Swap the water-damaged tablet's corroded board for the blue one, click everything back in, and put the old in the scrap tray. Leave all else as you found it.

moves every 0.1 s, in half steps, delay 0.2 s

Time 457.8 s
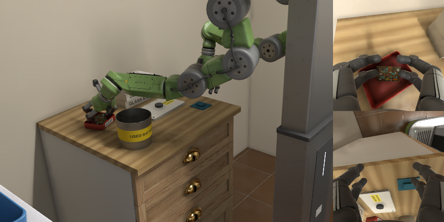C525 R529678687484598487565500424103t518440647i518559647m482559647r482441647e596624643 L416679634459572556581500559033t519525631i518476631m482470633r482531634e513626571

Lt500511509m500522500r500477499
Lm500521501r500479500
Lm500519499r500481499
Lm500517498r500483498
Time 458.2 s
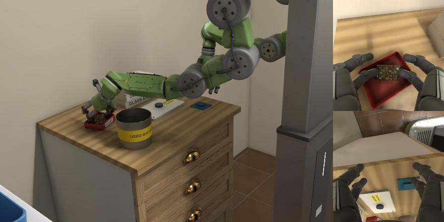C525 R529678687484598487565500424103t518440647i518559647m482559647r482441647e596624643 L416679634459572556581500559062t519538640i518460640m482471640r482529640e513626571

Lm500514497r500485497
Lm500512496r500488496
Lm500510496r500490496
Lt500501500m500508496r500492496
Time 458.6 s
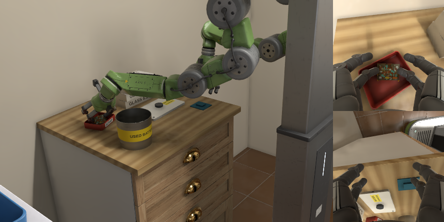C525 R529678687484598487565500424103t518440647i518559647m482559647r482441647e596624643 L416679634459572556581500559062t519538640i518460641m482471642r482529642e513626571

Lm500506496r500494496
Lm500504497r500496497
Lm500502497r500498497
L502496499m500500498r500500498
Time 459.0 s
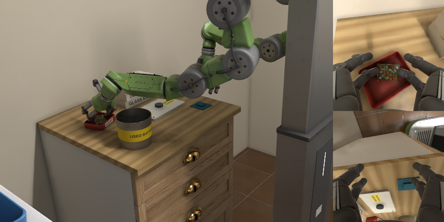C525 R529678687484598487565500424103t518440647i518559647m482559647r482441647e596624643 L416679634459572556581500559063t519539640i518460641m482471640r482529640e513626571

L502482499m500498499r500502499
L502464499m500496500r500504500
L504450499m500493501r500507501
L508446497m500492502r500508502
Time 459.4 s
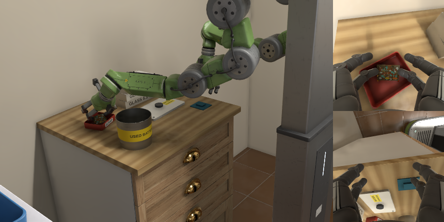C525 R529678687484598487565500424103t518440647i518559647m482559647r482441647e596624643 L416675634459572556581500559063t519539640i518460641m482469639r482531639e513625570

L517442492m500493502r500507502
L528440484
L545432476
L557424469
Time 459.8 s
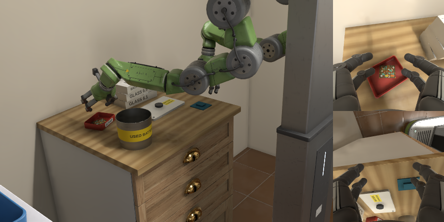C525 R529678687484598487565500424103t518440647i518559647m482559647r482441647e596624643 L419665632459572556581500559063t519539640i518460641m482461641r482539641e517622569

L564418465
Re498498501 L564418465e546498481
Re498496501 L545442476e527508490
L520476490
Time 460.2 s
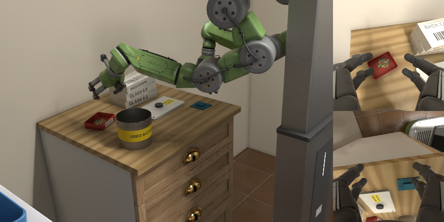C525 R529678687484598487565500424103t518440647i518559647m482559647r482441647e596623643 L432647625458571556581501559063t519539640i518460641m482461641r482539641e528620565

hold
hold
hold
hold
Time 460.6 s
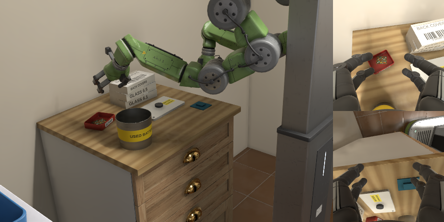C525 R529678687484598487565500424103t518440647i518559647m482559647r482441647e596623643 L433646625459572556581500559063t519539640i518460641m482461641r482539641e529621564

L505498496
L505498496
hold
hold
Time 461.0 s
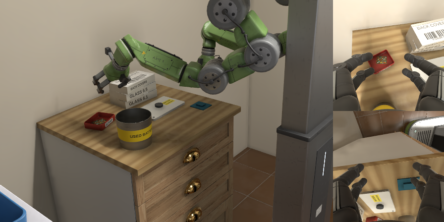C525 R529678687484598487565500424103t518440647i518559647m482559647r482441647e596623643 L433646624459572556581500559063t519539640i518460641m482461641r482539641e529621564

R515476486 Le502492499
R530450473
R538436467e530480473
R538444467e525496476
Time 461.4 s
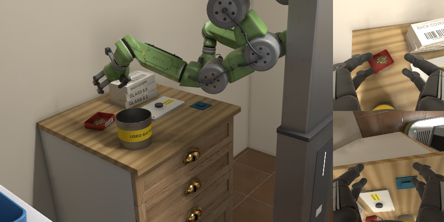C525 R533672683484598487565500424103t518440647i518559647m482559647r482441647e598620640 L433646625459572556581500559063t519539640i518460641m482461641r482539641e529619564

R524462479e513498488
Re503498498
hold
hold
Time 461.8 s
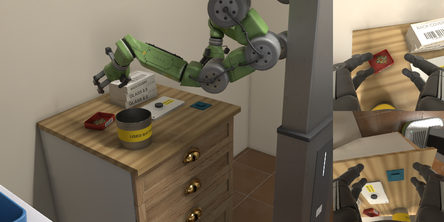C525 R537666680484598487565501424104t518440647i518559647m482559647r482441647e602619637 L433645624459572556581500559063t519539640i518460641m482461641r482539641e529620564

hold
hold
R505498496
hold
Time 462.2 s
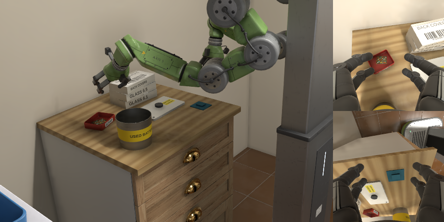C525 R537666680484598487565500424104t518440647i518559647m482559647r482441647e602619637 L433646624459572556581500559063t519539640i518460641m482461641r482539641e529620564

hold
hold
R502500499
hold
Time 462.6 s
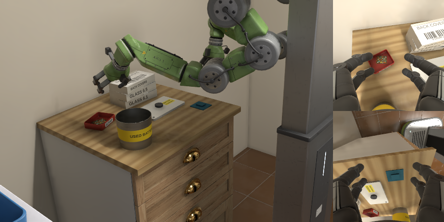C525 R537666680484598487565500424104t518440647i518559647m482559647r482441647e602619637 L433646624459572556581500559063t519539640i518460641m482461641r482539641e529620564

hold
hold
hold
hold
hold
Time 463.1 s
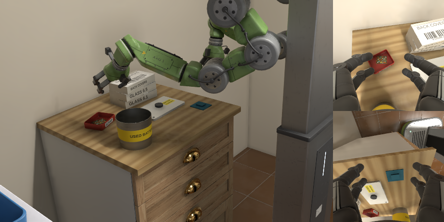C525 R537666680484598487565500424104t518440647i518559647m482559647r482441647e602619637 L433646624459572556581500559063t519539640i518460641m482461641r482539641e529620564

hold
hold
hold
hold
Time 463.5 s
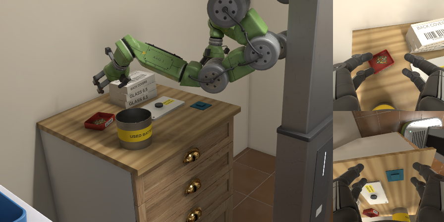C525 R537666680484598487565500424104t518440647i518559647m482559647r482441647e602619637 L433646624459572556581500559063t519539640i518460641m482461641r482539641e529620564

hold
hold
hold
hold
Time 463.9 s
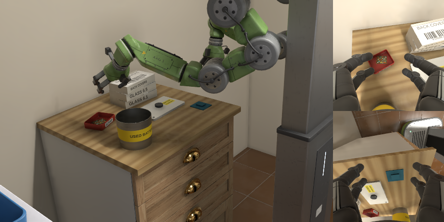C525 R537666680484598487565500424104t518440647i518559647m482559647r482441647e602619637 L433646624459572556581500559063t519539640i518460641m482461641r482539641e529620564

done
